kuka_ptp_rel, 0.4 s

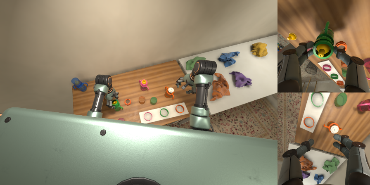R joints 9 3 106 4 -112 -49, 468 -245 248, 7 2 -100, 64 77 6, 51, tips 0 -35 145, 12 33 146, -12 34 146. L joints -3 1 98 7 -106 167, 356 215 128, -20 -11 -97, 95 -25 -16, 48, tips 0 32 145, 12 -33 147, -12 -32 146. Torso joints 930. Base. Camera 114 8 874, 42 5 -91, 12 -99 0

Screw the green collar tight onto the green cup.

R: PTP_REL {A1 0.15, A2 -0.10, A3 -0.25, A4 -0.13, A5 0.04, A6 -0.05}
R: GRIP(51.7)
L: PTP_REL {A1 -3.90, A2 -2.73, A3 3.58, A4 -6.15, A5 5.62, A6 -1.28}
L: GRIP(32.8)
